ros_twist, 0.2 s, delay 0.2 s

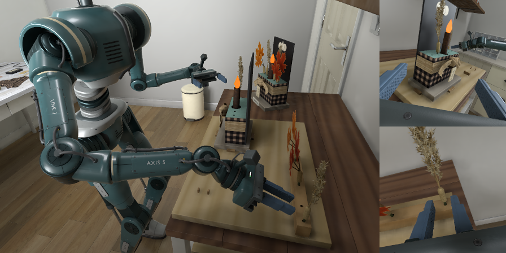R 674 -337 107, 91 -1 -42, -2 -100 0, 26. L 389 243 163, 58 -82 1, -82 -58 -1, 110. Base. Camera 594 -761 545, -27 82 -50, 96 27 -7

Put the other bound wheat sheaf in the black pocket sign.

right_twist: {linear: {x: 0.066, y: 0.000, z: -0.035}, angular: {x: 0.00, y: 0.00, z: 0.00}}
right_gripper: {position: 0.026}
left_twist: {linear: {x: 0.000, y: 0.000, z: 0.000}, angular: {x: 0.00, y: 0.00, z: 0.00}}
left_gripper: {position: 0.110}
cmd_vel: {linear: {x: 0.000, y: 0.000}, angular: {z: 0.00}}
